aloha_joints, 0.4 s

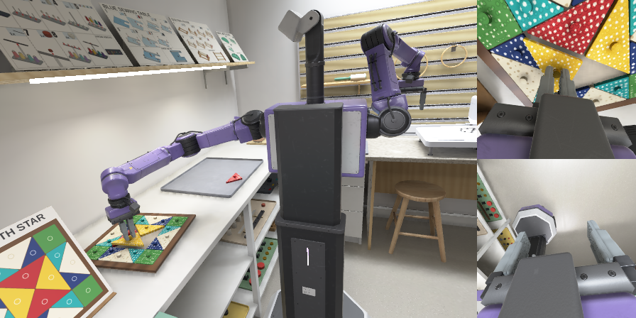R joints 162 -13 -27 98 45 -86 -5, 474 -346 323, 0 0 -100, 0 -100 0, 94. L joints 120 112 -120 62 133 -104 -73, -378 584 55, 0 0 -100, 92 -40 0, 13. Torso joints 710. Base. Camera -934 -142 564, 86 41 -32, 40 -91 -11
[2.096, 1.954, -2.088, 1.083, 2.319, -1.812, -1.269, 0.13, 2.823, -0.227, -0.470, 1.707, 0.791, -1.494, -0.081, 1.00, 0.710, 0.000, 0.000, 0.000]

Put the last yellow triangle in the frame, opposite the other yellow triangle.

[2.128, 1.945, -2.089, 1.103, 2.296, -1.777, -1.296, 0.00, 2.822, -0.227, -0.470, 1.707, 0.791, -1.494, -0.081, 1.00, 0.710, 0.000, 0.000, 0.000]
